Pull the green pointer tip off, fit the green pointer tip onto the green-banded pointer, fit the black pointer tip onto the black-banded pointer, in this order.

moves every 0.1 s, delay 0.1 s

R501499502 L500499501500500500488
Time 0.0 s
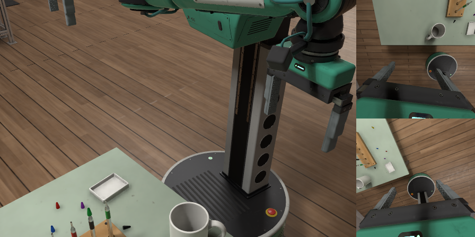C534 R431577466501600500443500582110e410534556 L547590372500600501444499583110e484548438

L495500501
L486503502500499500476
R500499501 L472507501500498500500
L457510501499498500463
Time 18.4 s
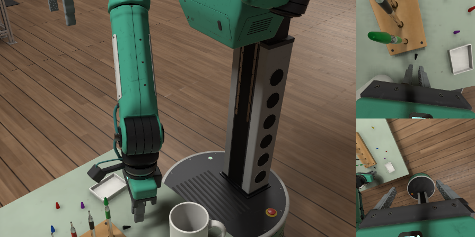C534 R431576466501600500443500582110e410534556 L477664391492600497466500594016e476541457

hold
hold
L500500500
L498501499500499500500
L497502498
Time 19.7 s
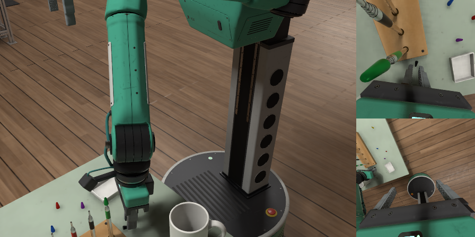C534 R430577466501600500443500582110e410534556 L473667389492600497464500593016e476545457

L498503500
L498503500
L498502500
L499502500
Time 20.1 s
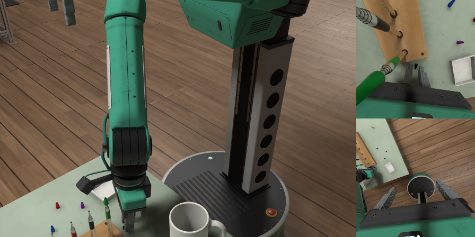C534 R430576466501600500443500582110e410534556 L472669388492600497464500593016e476547456

L499502500
L498502500
L498502500
L499502500
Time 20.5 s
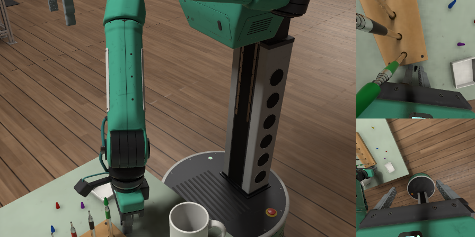C534 R430576466501600500443500582110e410534556 L471670388492600497464500593016e475548456

L501499501
hold
hold
hold
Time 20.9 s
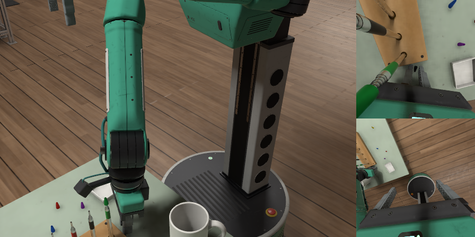C534 R430577466501600500443500582110e410534556 L471670388492600497464500593016e475548456

hold
hold
L501499500500500500484
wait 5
R498499505 L503491503
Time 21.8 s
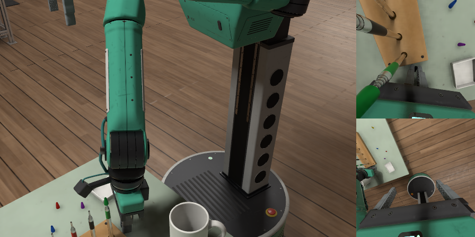C534 R430576466501600500443500582110e410534556 L471670388492600497464500593008e475548456

R495499511 L506480507501501498500
R490499518 L509465512501503496500
R486499524 L511456515502505493500
R484499527 L506458511503509486500e498486522
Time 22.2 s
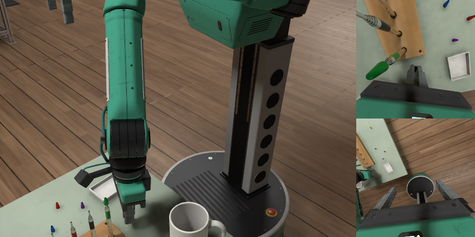C534 R428577470500600501443500582110e409534560 L473662390495600498466500594008e475543461

R484499526 L498467504503513479500e499495511
R486500522 L493475498503516475500e499502501
R488500518 L492478494503517475500e497512497
R492499513 L492479493502516475500e496518497
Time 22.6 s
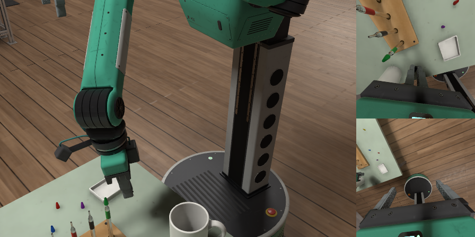C534 R421576481501600500443500582110e405536571 L473647393522597501485502599008e475538467

R496499509 L492479494501516474500e495523498
R499498505 L491477493498516475500e495521496
R501499502 L490478492496517475500e497519497
L490478491494517475500e496523499
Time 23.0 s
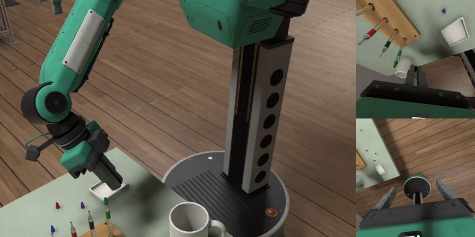C534 R418576485501600500443500582110e404536576 L469638389557582493510502599008e473545467

L490478490493517475500e497522498
L490480489492516476500e497525498
L491485487491516477500e497528497
L493492485489516477500e498532497
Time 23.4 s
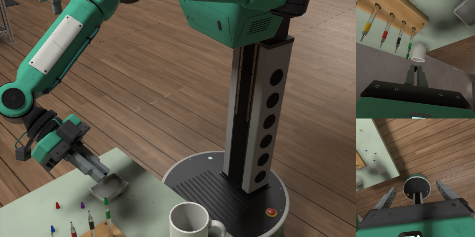C534 R418577485501600500443500582110e404536576 L463628385578554469536503593008e472553467

L494497483487517478500e498534497
L494499482486517479500e499534496
L494500482486516480500e501536497
L497506482488514483500e502539496
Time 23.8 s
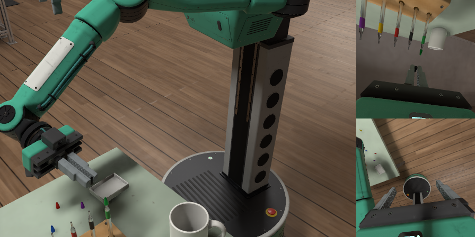C534 R418576485501600500443500582110e404536576 L459626378579519442558503581008e471565467

L499511485490511486500e505537495
L502513489494507492500e505528492
L504511494498503497500
L504507497
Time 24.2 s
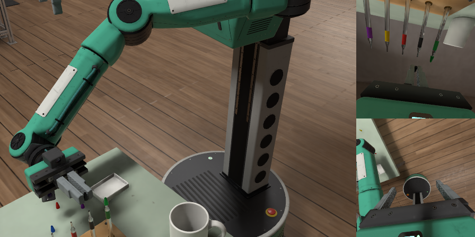C534 R418577485501600500443500582110e404536576 L458630371570494429571501570008e472578466

R501499501 L503503499
hold
hold
hold
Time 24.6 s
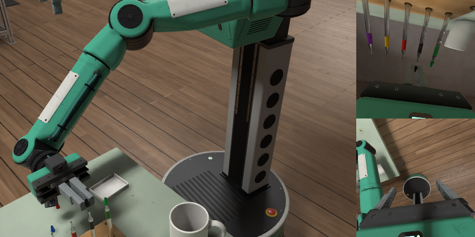C534 R418577485501600500443500582110e404536576 L459632370570494429572500570008e472580465

hold
R502499500
R503498500
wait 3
L502501500
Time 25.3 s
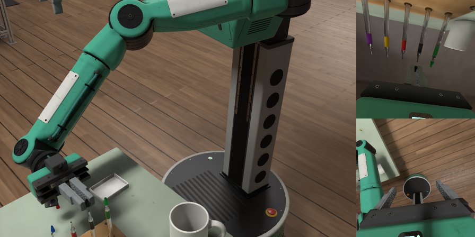C534 R418576485501600500443500582110e404536576 L459632370570494429571500570008e472580465

L502503500
L502505500
L502504500
L502502500
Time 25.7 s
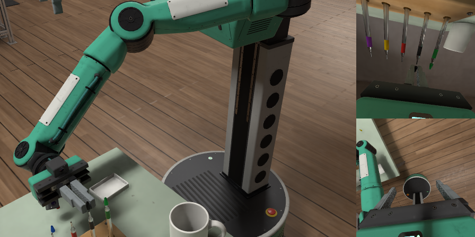C534 R418576485501600500443500582110e404536576 L459634370570494429571500570008e473581465

L502501500
hold
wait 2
L501500501
L501501501
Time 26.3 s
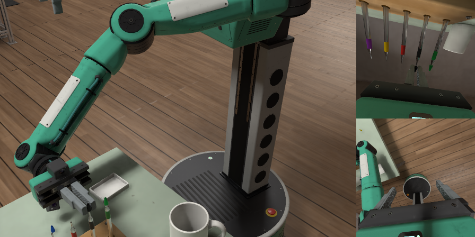C534 R418576485501600500443500582110e404536576 L459635370570494429571500570008e473582464

L501502501
L501502501
L501502501
L502502501
